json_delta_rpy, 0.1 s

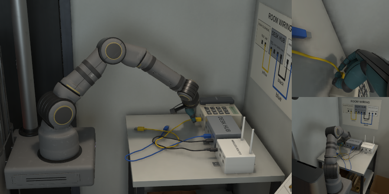R 565 210 30, 36 3 -93, -2 100 2, 1, tips 15 29 91, 15 48 92, 6 37 63. Base. Camera 220 -1265 767, 9 92 -39, 100 -9 2

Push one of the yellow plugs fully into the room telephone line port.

{"arm": {"position": {"x": 1.8, "y": 0.1, "z": 0.4}, "grip": 0.00, "thumb": {"thumb_x": 0.6, "thumb_y": 3.1, "thumb_z": -3.0}, "index": {"index_x": 1.1, "index_y": -5.4, "index_z": -3.0}, "middle": {"middle_x": 0.0, "middle_y": -0.1, "middle_z": -2.2}}}
